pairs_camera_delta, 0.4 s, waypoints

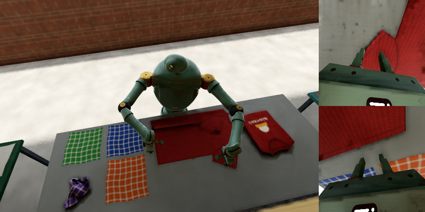R -66 321 1161, 3 62 79, 8 78 -62, 42. L 450 381 1083, 5 61 79, -7 -78 62, 42. Base. Camera 1955, -4 -62 -78

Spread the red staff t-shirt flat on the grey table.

R: position x=+69 y=+63 z=-46 rotation rx=-0.6 ry=-5.0 rz=-6.1 | L: position x=+82 y=+16 z=-9 rotation rx=-0.8 ry=-4.8 rz=-6.0 | base forward=+0 left=+0 turn_left=+0.0
